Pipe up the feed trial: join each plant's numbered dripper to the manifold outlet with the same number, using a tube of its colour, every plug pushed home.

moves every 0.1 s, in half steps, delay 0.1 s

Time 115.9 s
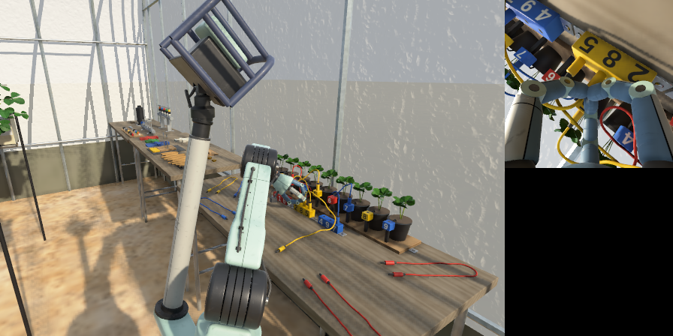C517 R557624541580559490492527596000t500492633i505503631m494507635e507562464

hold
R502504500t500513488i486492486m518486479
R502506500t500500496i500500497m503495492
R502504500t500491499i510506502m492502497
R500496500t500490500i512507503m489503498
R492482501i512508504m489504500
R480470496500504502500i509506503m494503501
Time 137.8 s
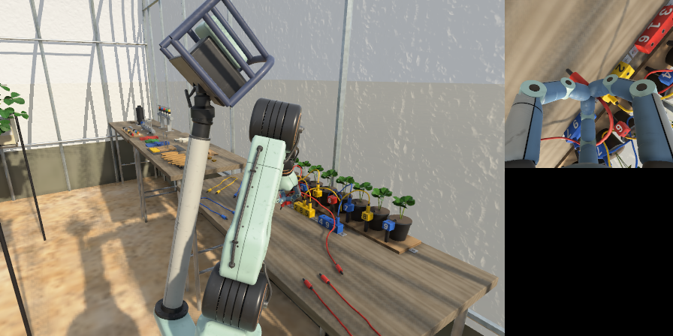C517 R534614522510590543570463561000t500493630i509503634m492503634e515526415

R495490603518482476500
R505492602518482478500
R513492601518484478500
R517496601518484476500
R517502599518484476500
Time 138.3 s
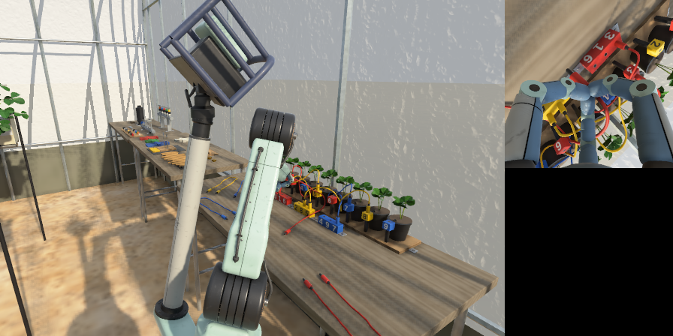C517 R533611550520579558549440564000t500493631i509503634m492503634e515533432

R516514587515486483500
R514526573513490485500
R514532545507494491500
R510530521504498496500
R507518507i475488474m525487474
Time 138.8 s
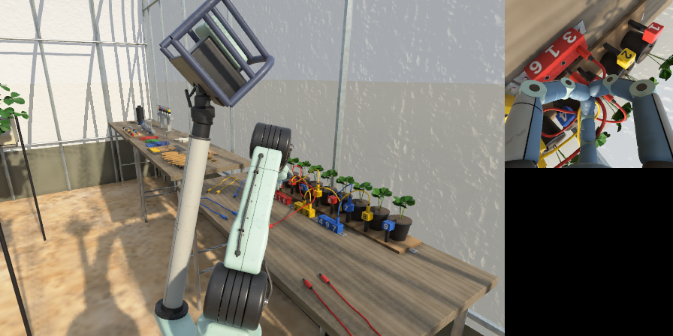C517 R536615571523568569532427561000t500493631i509503634m492503634e515544446

Rt500511492i478490481m521489481
Ri479490481m521490481
hold
hold
hold
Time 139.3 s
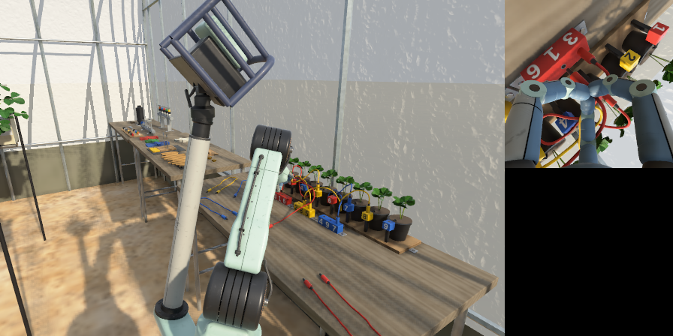C517 R537617572524568570531427560000t500493631i508503634m492503634e515545448

hold
hold
R500508496502500498500
R497514494502500496500
R498510498
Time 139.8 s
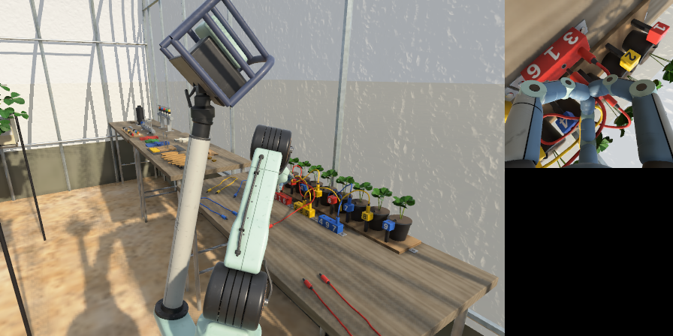C517 R537617572525567570531426560000t500493631i508503634m492503634e515545447

R502506502
R506506503
R506506503
R506506503
R504506504
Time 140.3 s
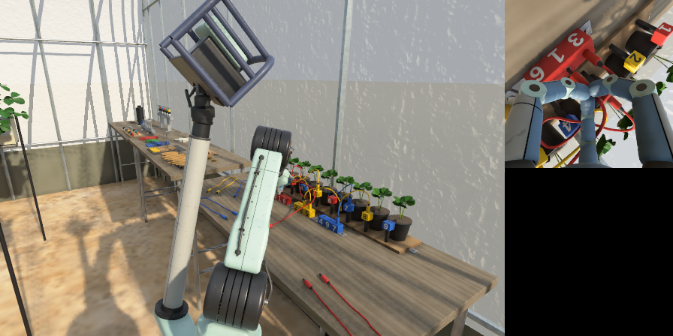C517 R537620572525567570530426560000t500493631i508503634m492503634e515546448

R502506502
R500506500
R498508500
R498510500t500513490i477489478m523488478
R498508500t500514489i475487475m525487475
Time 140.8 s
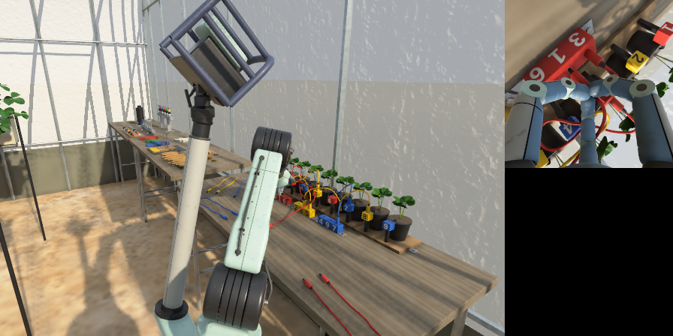C517 R538621573525566570530425560000t500494631i508503634m492503634e515546449

Rt500516487i473486472m527486472
Ri473486471
Rm527486471
R500508500
R500512500
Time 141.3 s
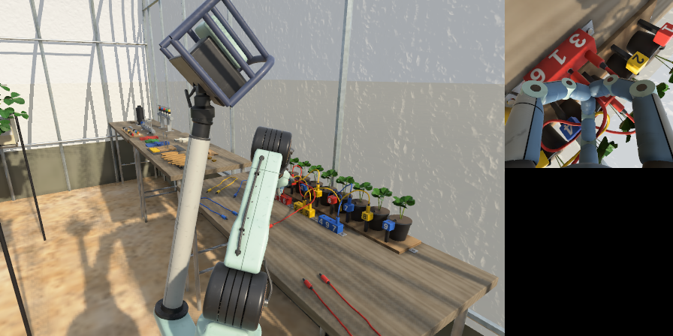C517 R538621573526566570530425560000t500494631i508503634m492504634e515546449

R498518500
R498524500
R500524500
R500526500
R500532500
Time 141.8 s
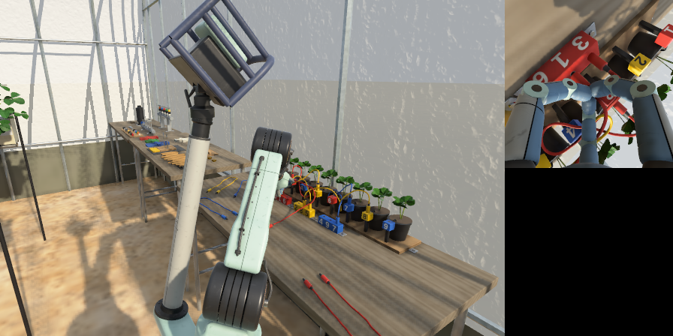C517 R538622572526566571530425559000t500495630i508505634m492505634e516547449

R500534502
R500534502
R500532502
R500530502
R500522502
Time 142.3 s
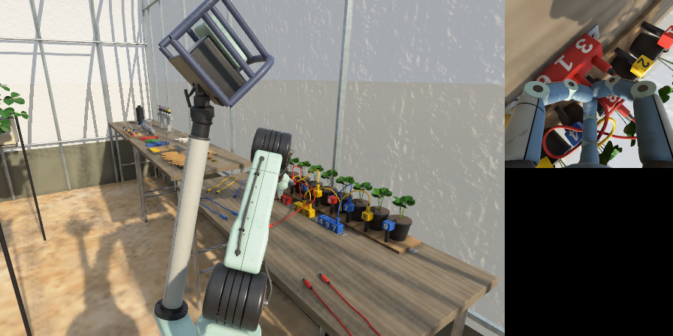C517 R538624572526565571529424559000t500497630i508506634m492506634e516547450

R500510502
R500500502
R500494502
R500492502
Rt500512490i476486476m524486476
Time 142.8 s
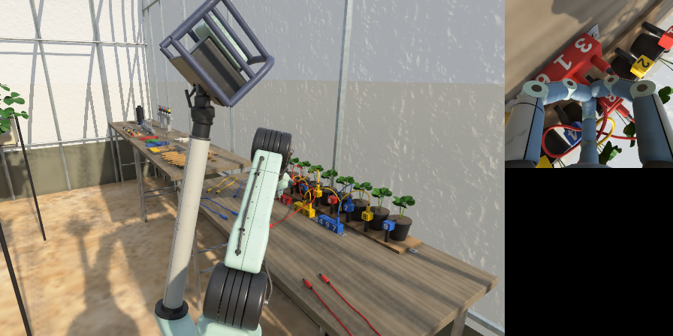C517 R538623573525567570530426560000t500495630i508504634m492504634e516547449

Rt500510492i478488480m521488480
Rt500512490i476488477m523487477
hold
hold
hold
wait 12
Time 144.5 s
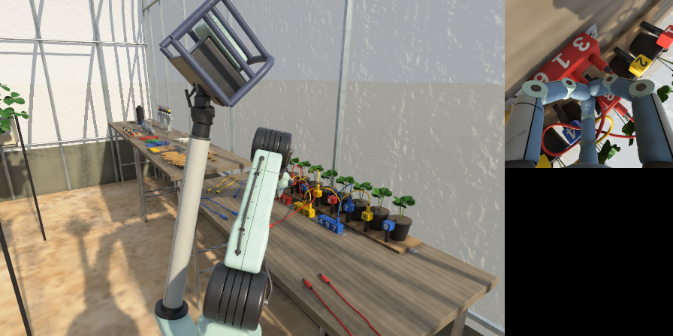C517 R538623573525567570530426560000t500494632i509502635m492503634e515547449

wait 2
R500508500t500512490i477490479m522489480
R500514500t500507493i483493484m516492485
R502510500t500496498i496500493m503499494
R502504500t500488501i506506498m493505498
R497486492t500487502i508507499m491506499
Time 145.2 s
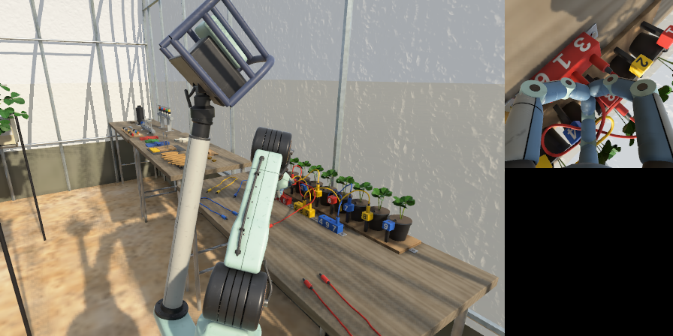C517 R538623573525566570530425560001t500493630i509503633m492504632e516547449

R494466478498500502500i509508500m490507501
R493458460489504509500t500496501i505504501m492506501
R491464447477508514500i502501500m496503501
R489480437466510523500m500500501
R488494431456512530500
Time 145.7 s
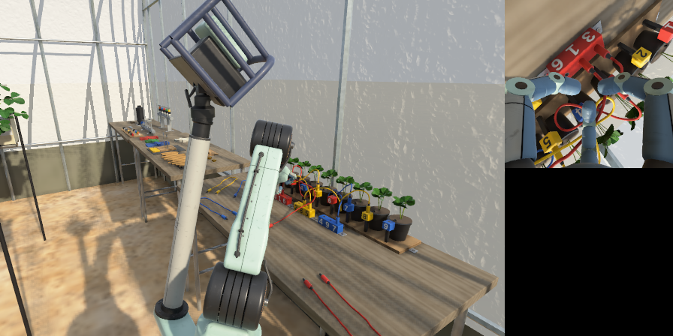C517 R536616563523576561538435566025t500481633i517510633m481511633e515541443

R490506429451514534500m502498500
R490514429447516537500
R492518430447516537500i499500500
R492518432449516537500
R494520430447516537500
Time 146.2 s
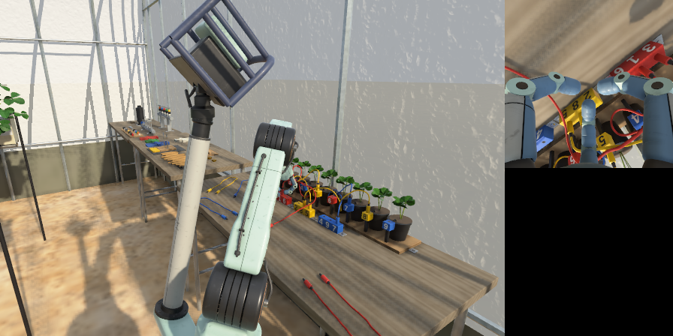C517 R532618542499598520561485577023t500481633i517510632m483509633e517543445

R494522430447516537500
R492526430447516537500
R492530428447516535500
R490536431451514532500
R485540437458512528500
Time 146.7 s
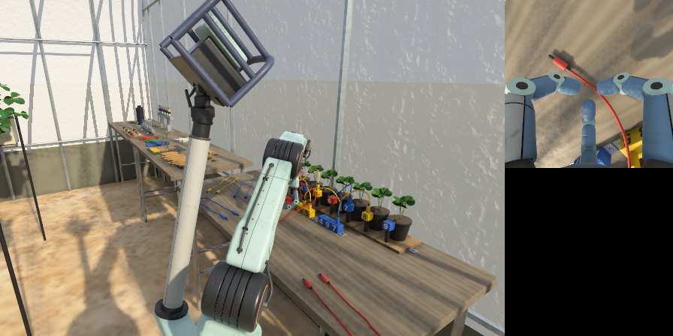C517 R528625522466591477567541562022t500481633i516510632m483509633e524555454

R484536455473508516500
R488528475489502507500
R493516489496500502500
hold
R500502500
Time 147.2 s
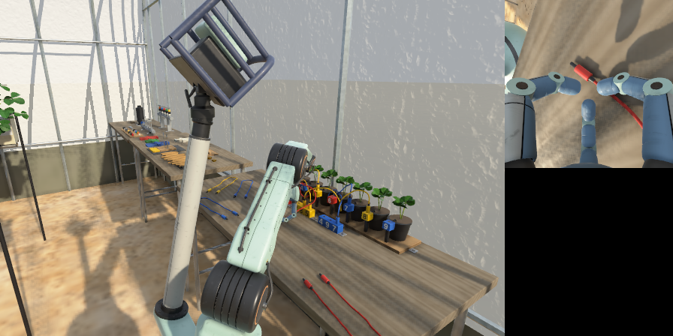C517 R525632513455582465565557551022t500481633i516510632m483509633e527560455

hold
hold
R496502498500498500500
R494506499500496500500
R494508497500496500500
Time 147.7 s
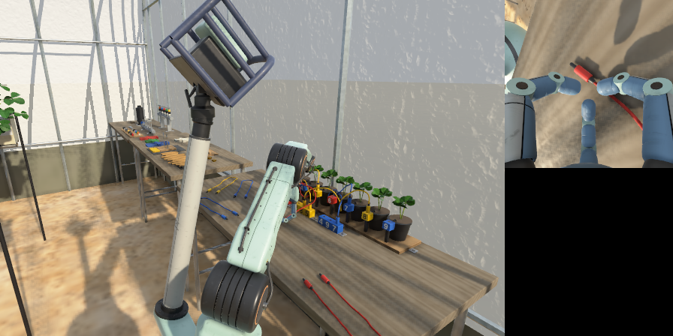C517 R524632513455582464564557551022t500481633i516510632m483509633e527560456

R494508497500496500500
R494506497500496500500
R494508497500496500500
R496508496500496500500
R494508497500494500500
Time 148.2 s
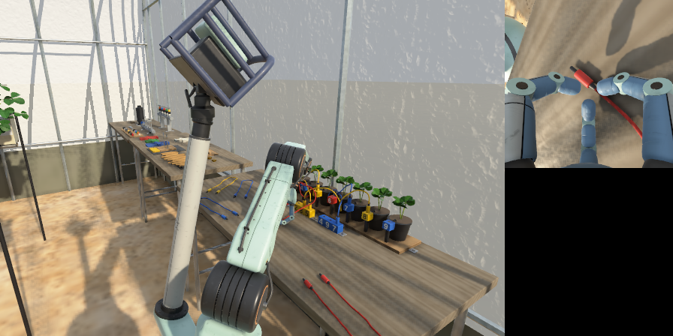C517 R523634512457582462562557554022t500481633i516510632m483509633e526559456

R494508497
R494508497500496500500
R496508498
R498510500
R500510500
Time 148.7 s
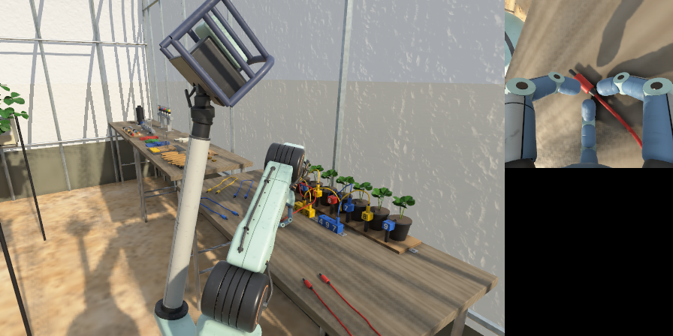C517 R521637512458582461560557556022t500481633i516510632m483509633e525560456

R500500500
Rm500501500
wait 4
Rt500501500i499499500m501500500
R500502500t500505500i496497500m504498500
R500504500
R500504500498500500500t500505500i496498500m504498500
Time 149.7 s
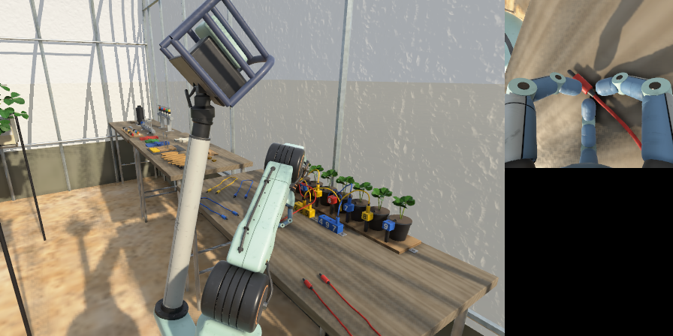C517 R521637512458582461560557556018t500483633i515508632m485508633e525560456

R500504500t500504500i496498500m505498500
Rt500499500i496498500
Rt500499500i496498500m505498500
Ri496498500m504498500
Ri496498500m501500500
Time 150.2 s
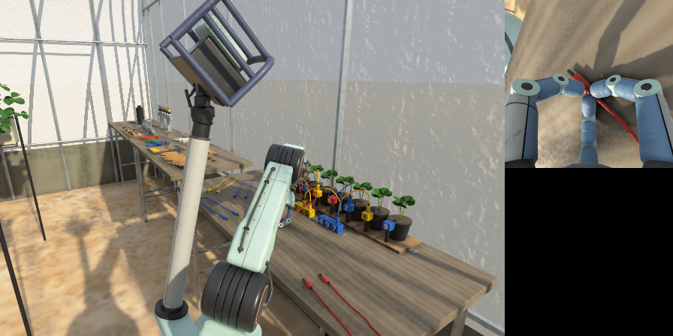C517 R521637512458582460560558555008t500485633i509505632m491505633e526560457

R500494500i499500499m501500499
R500484500t500504498i496498497m505498497
R500476500t500505497i494497495m507497495
R500474500t500505497m507496495
R500474500
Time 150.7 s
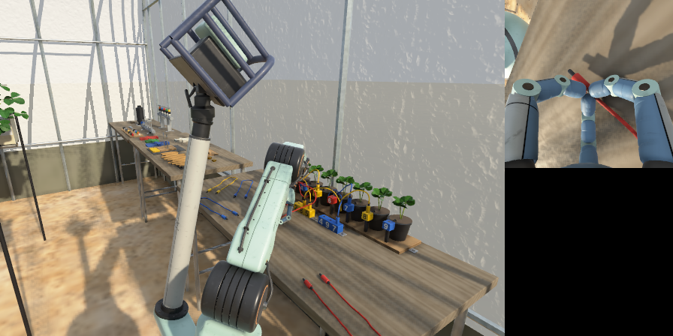C517 R522634512458582460560558555005t500488631i509504633m491504633e525559456

R498474500t500502499
R498484500
hold
hold
hold
R508484505505502494500t500505498i489495492m511495492
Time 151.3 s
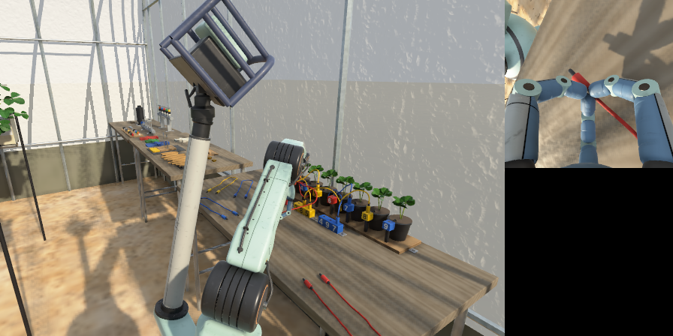C517 R521629512458582460560558555005t500489630i509504633m491504633e525558455

R519466514511504485500t500506497i487494491m513494491
R534452525518508472500i487494490m513493490
R545448536525510460500t500505497i486494489m514494489
R552446540530510455500t500506497i485494488m515494488
R552448542530512453500i484494488m516494488
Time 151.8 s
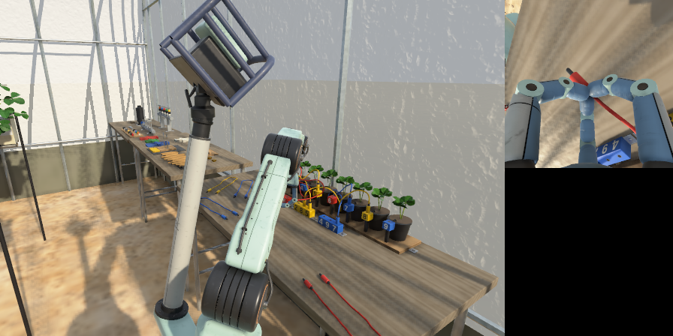C517 R530619518477594476575533558001t500492629i509502633m491502632e523552451

R554448544530512453500t500507496i483494487m516493487
R554450546532512451500i483493486m517493486
R554452544532512453500t500508495i482492485m518492485
R552452542532512453500i481492484m519492484
R552452542530512453500t500509495m519491484
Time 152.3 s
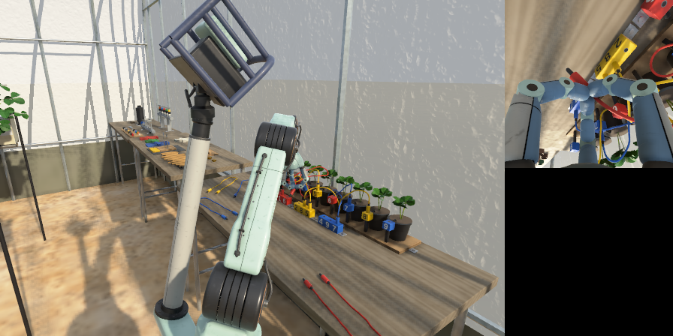C517 R546605530519598504584482551001t500492629i509502633m491502633e518543444

R552452544530512451500t500509494i480491483m520491483
R554454546532512451500t500510493i479491481m521491481
R550458544530510453500
R543464536525508460500t500511492i478490479m522490479
R535472529519508468500
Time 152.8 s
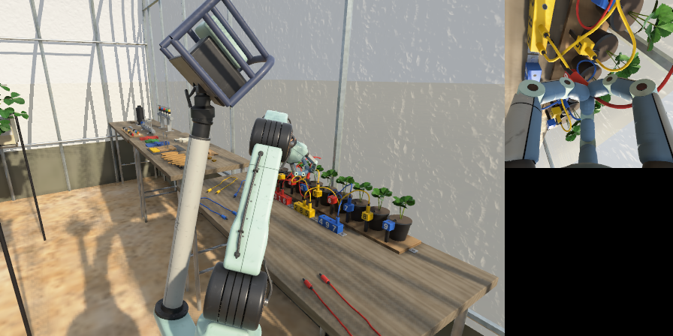C517 R562592542559577524571436530001t500492630i509502633m492502633e515540441

R519486516512504481500t500512491i477489478m523489478
hold
Ri476489477
R500500500t500510494i479491482m521491482
hold
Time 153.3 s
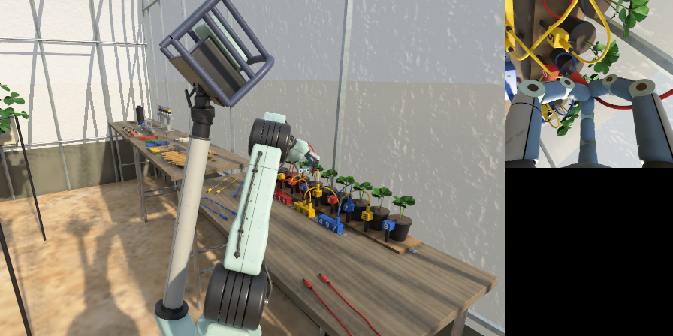C517 R566589545568568527563427524001t500493630i509502634m492502633e514540442

Rt500510493
Ri479491481m521490481
hold
B500501500
B499504500
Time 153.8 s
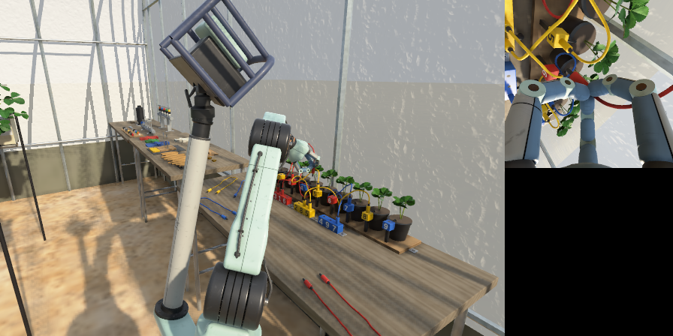C517 R566589545568568527563426524000t500493630i509502634m492502634e514540442

B499508500
B499512500
B498516500
B498519500
B497522500
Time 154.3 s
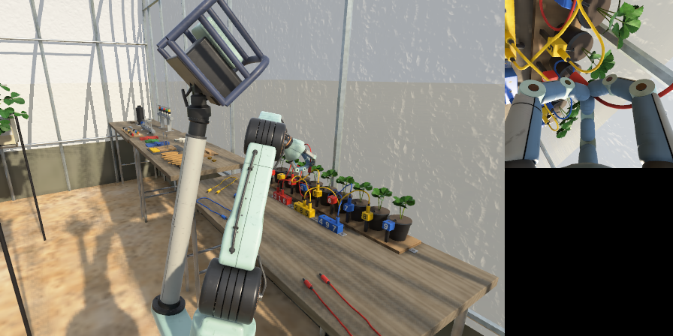C517 R562589550568568527564427524000t500493630i509502634m492502634e511540446

B497525500
B497528500
B496531500
B496533500
B496534500
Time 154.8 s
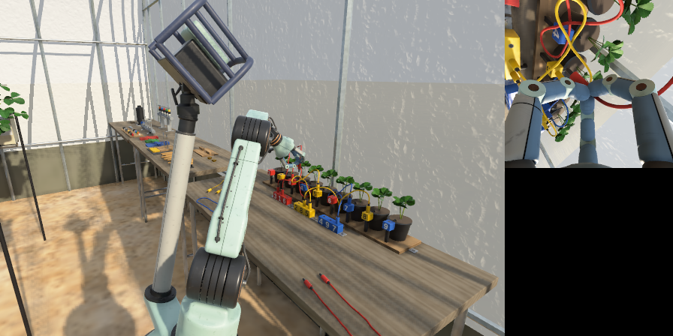C517 R552589562568568527563427524000t500493630i509502634m492502634e502540457

B496536500
B495536500
B495537500
B495538500
B495539500
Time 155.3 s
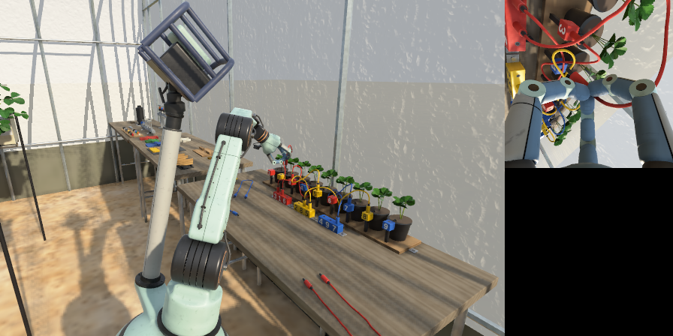C517 R540589577568568527563426524000t500493630i509502634m492502634e489540473

B496539500
B496538500
B496537500
B495535500
B495533500
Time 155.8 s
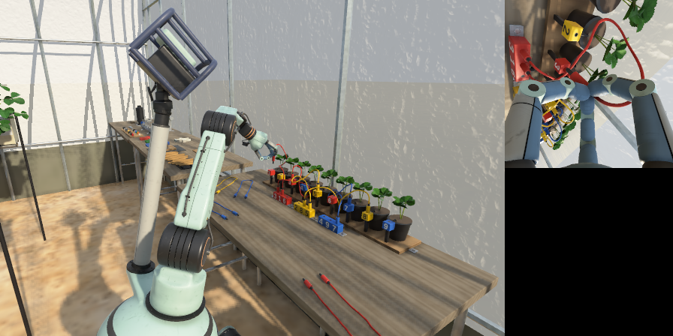C517 R527589594568568527563427524000t500493630i509502634m492502634e476540490

B496531500
B497529500
B497527499
B497524499
B497521500
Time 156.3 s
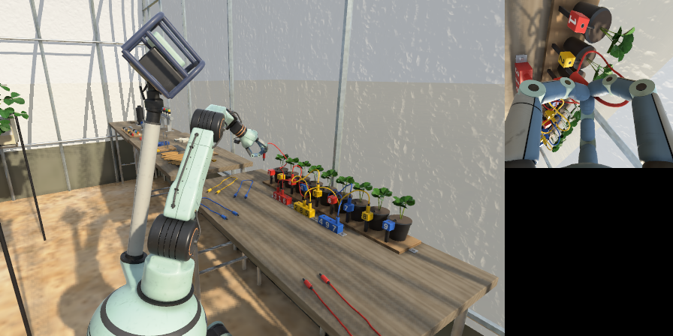C517 R517589607568568527563427524000t500493630i509502634m492502634e466540503

B498518501
B499515500
B499511500
B499507500
B499504500
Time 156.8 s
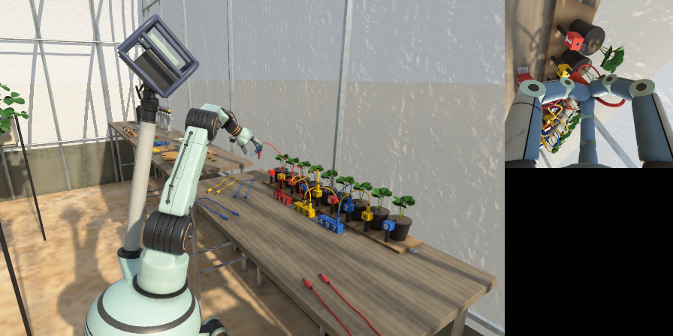C517 R512589614568568527563427524000t500493630i509502634m492502634e460540510

hold
hold
hold
R517508511
R536518523
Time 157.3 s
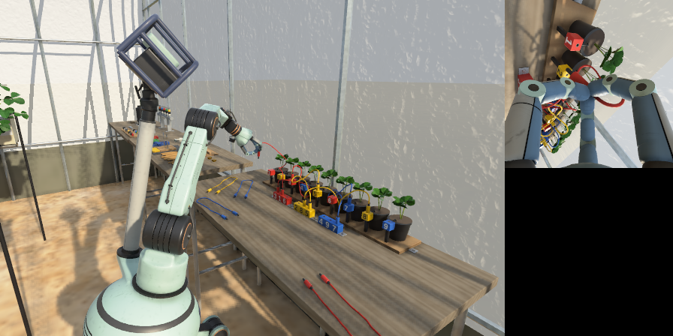C517 R512589614568568527563426524000t500493630i509502634m492502634e459540511

R551532532
R555540535
R547544530
R536544521t500511492i477490479m522489479
R523536510t500512491i477489478m523489478
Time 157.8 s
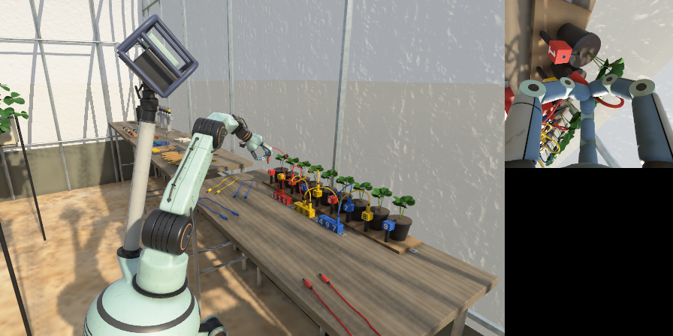C517 R524599622568568527564427524000t500493630i509502634m492502634e464550520

R510526505
R502514502
hold
R500500500500502500500
hold
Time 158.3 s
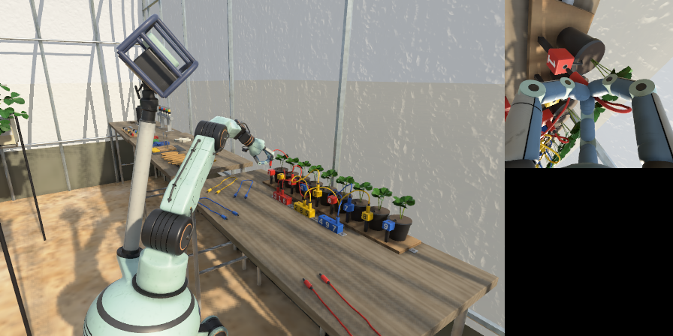C517 R527603623568568527564426524000t500493630i509502634m492502634e465553522

hold
R500508498503500494500
R498514496507500489500
R500512498
R504506500502498498500
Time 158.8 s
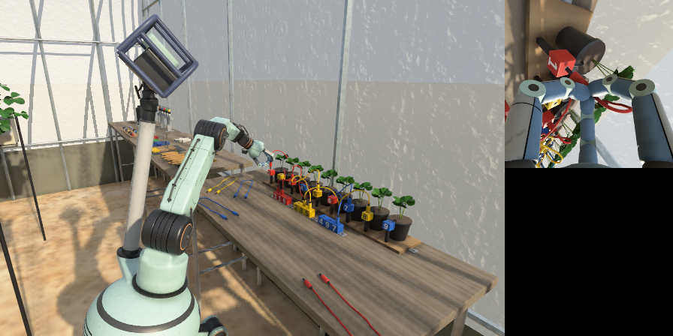C517 R527605623572564528560423521000t500493630i509502634m492502634e465552521

R508504499
R508504497
R508506497
R506506497
R504506500
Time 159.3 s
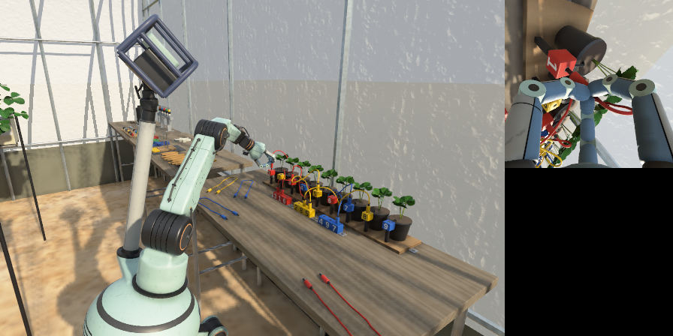C517 R528606622572563529560423521000t500493630i509502634m492502634e466552521

R500508500i477490479m523489479
R498510500i477489478m523489478
R498510500t500513490i475488475m525488475
R500510502t500515488i473487471m527486471
hold
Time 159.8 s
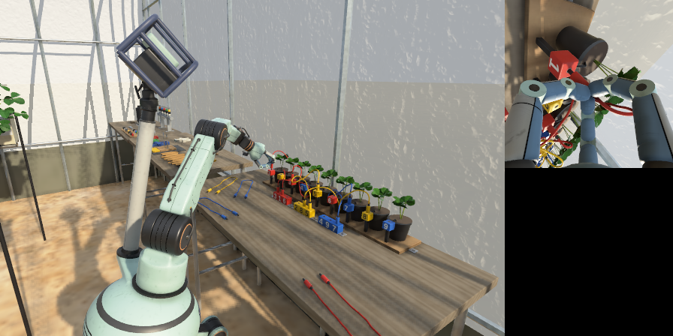C517 R528607622572563529560422521000t500494630i509503634m492503634e466552521

hold
R500514500
R500520500
R502522502
R502526500
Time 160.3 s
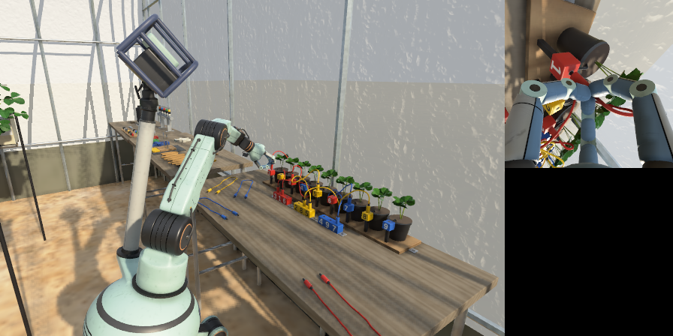C517 R528608622572563530559422521000t500494630i509503634m492504634e466552521

R502530500
R502534502i472485471
R502538504
R504536502
hold
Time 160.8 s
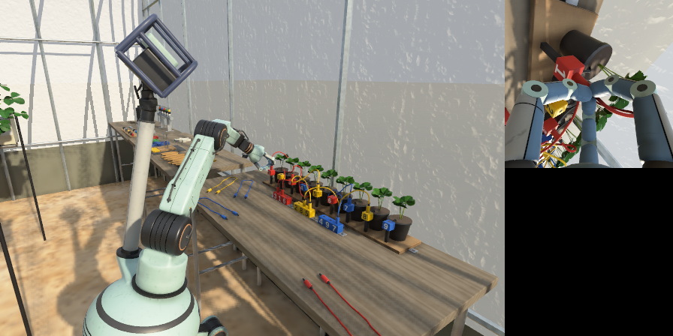C517 R527610622572562530559422520000t500496629i509505634m492505634e466552521

hold
R506526501
R506516501
R506506501
R506498501
R506496501
